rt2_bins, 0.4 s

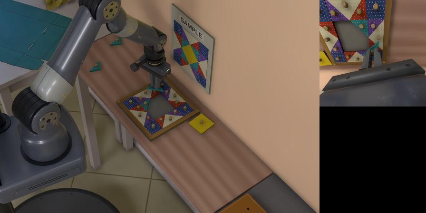R 517 154 58, 1 0 -100, -42 91 0, 9. Base. Camera -40 -1082 1496, 28 59 -76, 90 -43 -1

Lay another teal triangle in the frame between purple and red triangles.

0 128 107 124 128 128 144 254 128 128 128
